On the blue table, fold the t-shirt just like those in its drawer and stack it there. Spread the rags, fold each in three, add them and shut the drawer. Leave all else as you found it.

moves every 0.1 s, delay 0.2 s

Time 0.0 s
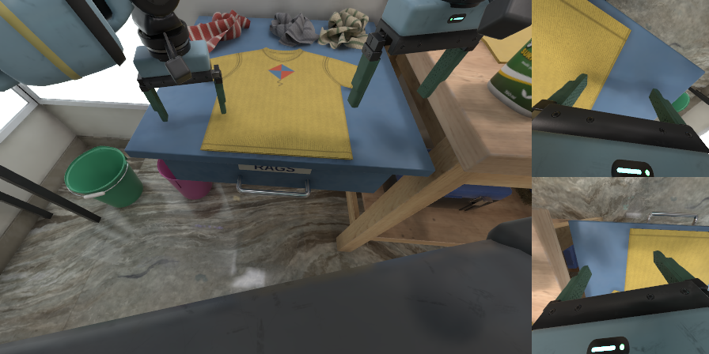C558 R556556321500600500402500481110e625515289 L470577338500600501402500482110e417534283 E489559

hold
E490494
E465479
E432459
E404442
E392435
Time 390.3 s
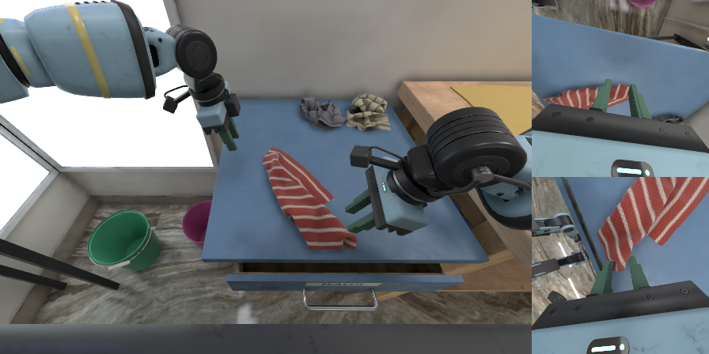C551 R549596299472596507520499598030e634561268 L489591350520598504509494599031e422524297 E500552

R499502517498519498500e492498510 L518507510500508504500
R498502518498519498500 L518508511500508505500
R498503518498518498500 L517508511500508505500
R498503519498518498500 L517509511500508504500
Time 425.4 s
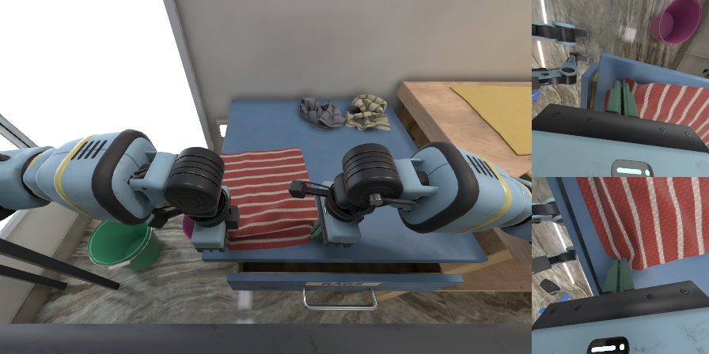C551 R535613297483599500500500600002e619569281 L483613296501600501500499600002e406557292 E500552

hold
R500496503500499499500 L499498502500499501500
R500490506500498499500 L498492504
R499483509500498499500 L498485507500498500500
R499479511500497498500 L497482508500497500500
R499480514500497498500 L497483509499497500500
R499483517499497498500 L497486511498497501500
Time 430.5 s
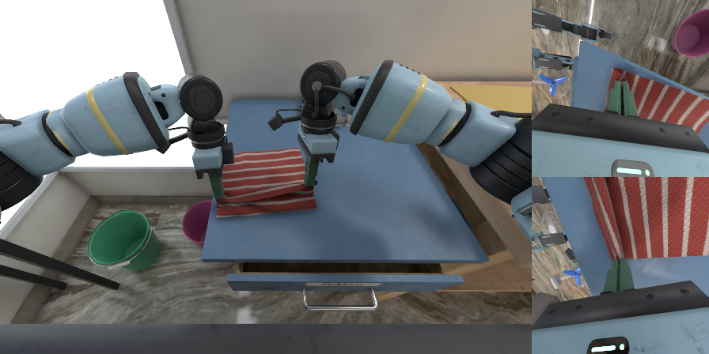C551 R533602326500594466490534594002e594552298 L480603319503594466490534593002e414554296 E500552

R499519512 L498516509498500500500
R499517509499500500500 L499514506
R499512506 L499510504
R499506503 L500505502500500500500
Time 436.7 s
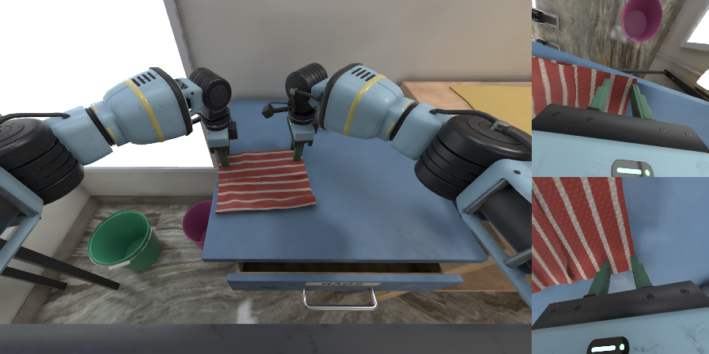C551 R529614361500600499489501599035e576554301 L477613357500600501489499599035e426554300 E500552

hold
L500505500
R500504500
hold
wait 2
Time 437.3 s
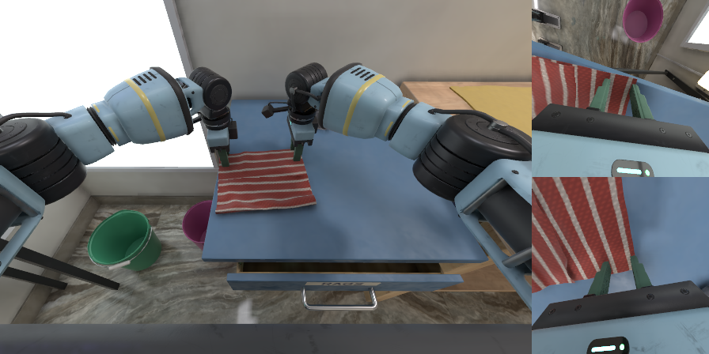C551 R529614361500600499489501599035e576554301 L477613357500600500489500599035e426554300 E500552

R500505500500500500500
L500505500500500500500
hold
hold
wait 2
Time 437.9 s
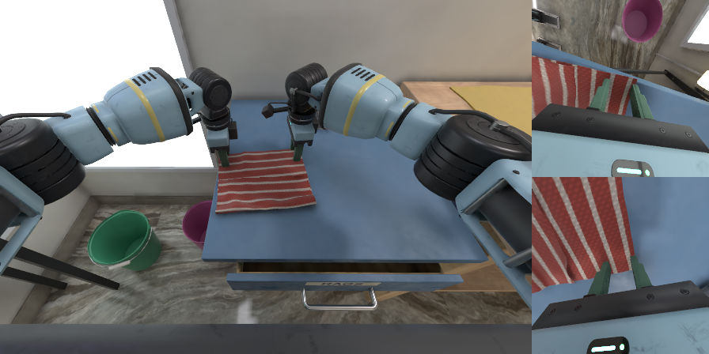C551 R529614361500600500489500599035e577554301 L477613357500600500489500599035e426554300 E500552

hold
R500504500499500500490 L500505499499500500490
R500504498499500500490 L500505498499500500490
R500505497500500500490 L500505496499500500490
R500505496 L500505495
R500505496499500500492 L500505495
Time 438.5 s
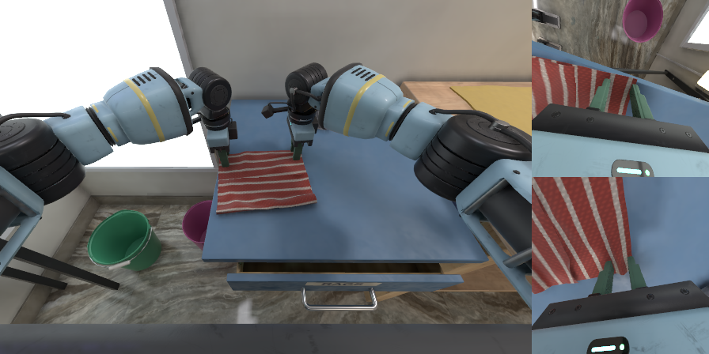C551 R529614361500600500489500599022e577554301 L478613356500600500489500599035e425554299 E500552

R500504496 L500505496
R500505496499500500495 L499505496500500500490
R500505496 L499505496499500501490
R500505496500500500495 L499505496499500501490
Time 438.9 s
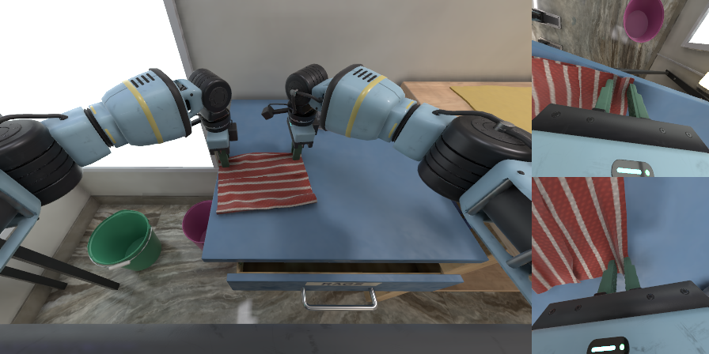C551 R529614359500600500489500599008e579554301 L478613354500600501489499599020e424554299 E500552

R501505496 L499505496499500500492
R501505497 L499505497500500500495
hold
hold
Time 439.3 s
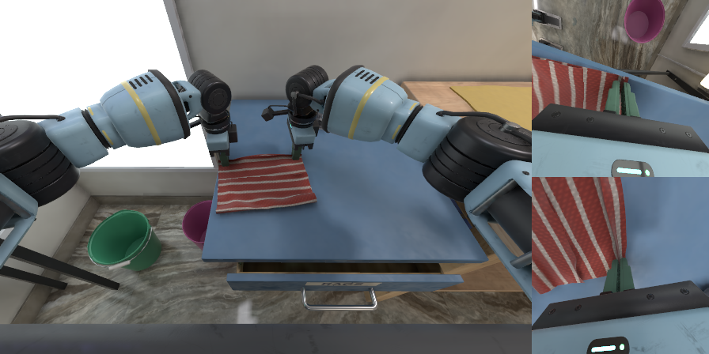C551 R529614358500600500489500599002e580554301 L478613353500600501489499599002e423554299 E500552

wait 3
R500500498499501500500 L499499498499500500500
R500494496 L499493497499501500500
R501486494500501500500 L500486495
R501480492 L501481491
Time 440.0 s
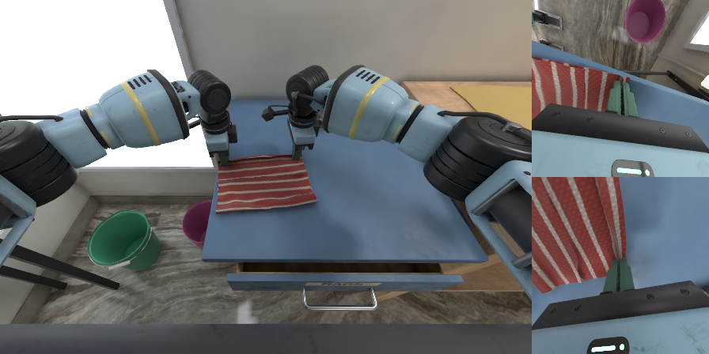C551 R529613357500600499490501599002e581554300 L478612352500600500490500599002e422554298 E500552

R501480488501501500500 L501480487501500500500
R501483485502501500500 L502482485502500500500
R502486483503500500500 L502486483503500500500
R502489482503500500500 L502490481503500501500
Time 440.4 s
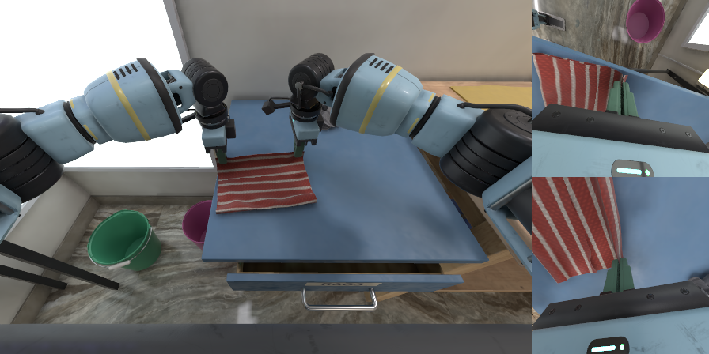C551 R530605352500600502491498600002e587550300 L478604347500600502490498600002e418551298 E500552

R502492480503500500500 L502492480503500501500
R502495478504500500500 L502495479503500500500
R502499478504500501500 L502499478504500500500e487498495
R502504478503500501500 L502504478504500500500e490500496
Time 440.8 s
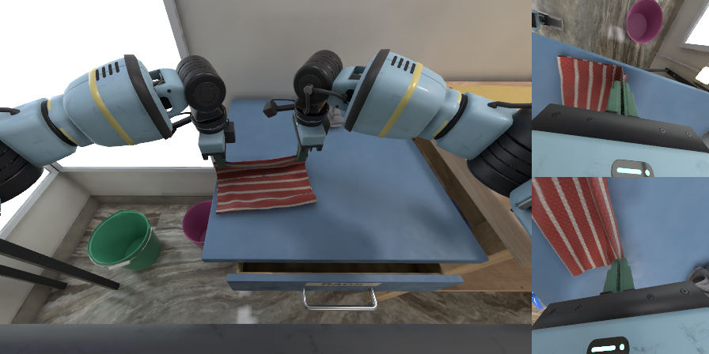C551 R531601345500600506491494599002e593549298 L479600340499600506490494599002e414550296 E500552

R502508480503500500500 L502507480503500501500e491502496
R502511482503500500500 L502511481503500501500
R502514484503500500500 L501514483503500500500
R501516486503500500500 L501516486502500500500
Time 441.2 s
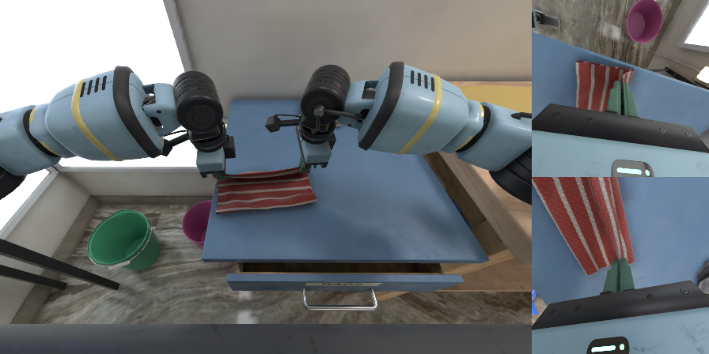C551 R531603336499599512491488599002e600550296 L480602331498599512490488599002e410549295 E500552

R500515490 L501515490502500500500
R500512494501500500500 L501511494
R500507497 L500506497
R500502499
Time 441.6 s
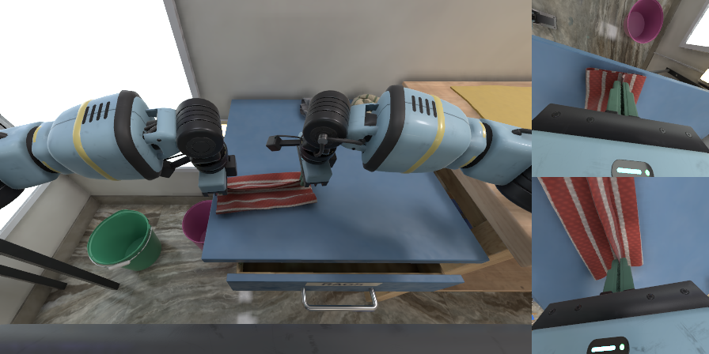C551 R532610330499599516491484598002e604554294 L480608325498599516490484598002e408553293 E500552

hold
hold
R501500499500500500507 L500501499500500500506
R501501497500500500519 L500502497500500500519
R501502494 L501502494
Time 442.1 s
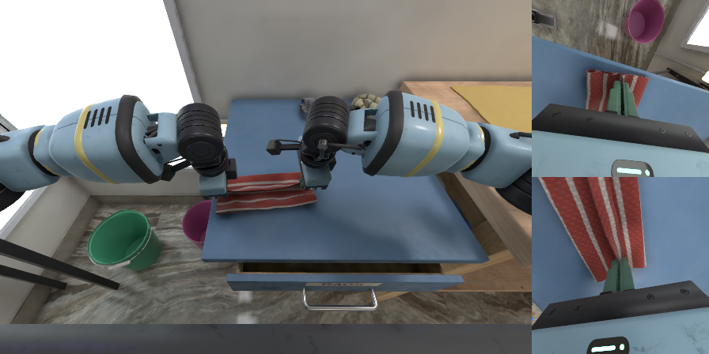C551 R532610330499599516491484598008e604554294 L480609325498599516490484598005e408554293 E500552

R501502492499500500506 L501502492499500500507
R501502490498500500500 L501501490498500500500
R501501489497500500500 L501501489497500500500
R501501487497500500500 L501501487497500500500
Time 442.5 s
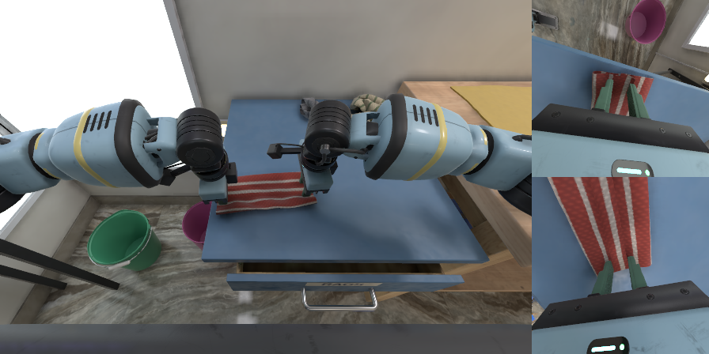C551 R532611327499599515491485598027e605555293 L480610322498599515490485598026e407554293 E500552

R501501486497500500500 L501501486497500500500
R501500486497500500500 L501500486497500500500
R501500486496500499500 L501500486497500500500
R501500486496500499500 L501500486497500499500
